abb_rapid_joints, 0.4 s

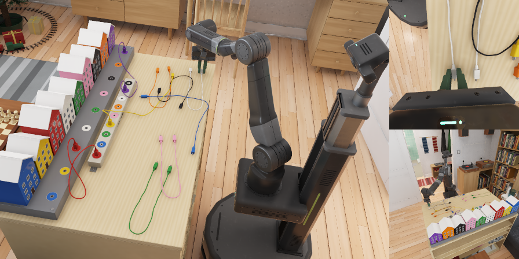R joints 45 36 64 0 80 -145, 412 -443 881, 0 0 -100, 99 17 0, 12. Torso joints 263. Base. Camera 299 1066 1962, 6 -71 -70, -99 -15 7
MoveAbsJ [45.0,36.5,63.9,0.2,79.6,-144.8], vmax, fine, tool0;
g_MoveTo 12.3;
Set_torso [263.3];
Set_base [0.0,0.0,0.0];

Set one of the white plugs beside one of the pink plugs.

MoveAbsJ [44.7,35.4,63.0,0.1,81.6,-144.4], vmax, fine, tool0;
g_MoveTo 0.0;
Set_base [-0.1,0.0,0.0];
